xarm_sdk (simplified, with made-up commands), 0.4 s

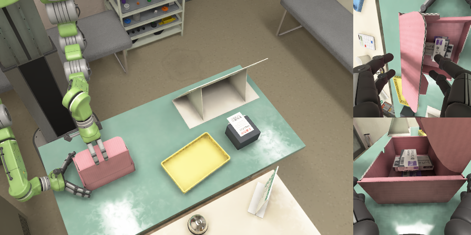R 572 -21 891, 8 94 -35, 100 -8 0, 126, tips 18 -99 128, 18 100 130, -18 100 130, -18 -100 130. L 618 61 1082, 39 -3 -92, -92 7 -39, 77, tips 19 49 147, 18 -44 147, -18 -43 147, -18 44 147. Base. Camera 1248 -12 2266, -44 30 -85, 53 85 3
right.set_servo_cartesian([572.4, -21.5, 891.0, 179.9, -69.8, 85.4])
right.set_gripper_position(850)
right.move_thumb(18.4, -99.4, 128.4)
right.move_index(18.4, 100.2, 130.0)
right.move_middle(-18.4, 100.2, 130.1)
right.move_ring(-18.4, -100.4, 130.1)
left.set_servo_cartesian([618.2, 61.3, 1082.4, -157.1, -0.2, -94.2])
left.set_gripper_position(518)
left.move_thumb(18.6, 49.2, 147.0)
left.move_index(18.4, -43.6, 146.8)
left.move_middle(-18.4, -42.9, 146.9)
left.move_ring(-18.4, 44.1, 147.1)
base.move(0.0, 0.0, 0.0)

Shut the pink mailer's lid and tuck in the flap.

right.set_servo_cartesian([573.3, -21.4, 889.8, 180.2, -70.0, 85.1])
right.move_thumb(18.4, -99.3, 128.4)
right.move_index(18.4, 99.7, 130.3)
right.move_middle(-18.4, 99.8, 130.3)
right.move_ring(-18.4, -100.7, 130.2)
left.set_servo_cartesian([623.7, 60.2, 1047.2, -158.0, -0.2, -94.3])
left.set_gripper_position(541)
left.move_thumb(18.5, 48.5, 146.1)
left.move_index(18.4, -47.7, 146.8)
left.move_middle(-18.4, -48.2, 146.8)
left.move_ring(-18.4, 48.3, 147.1)
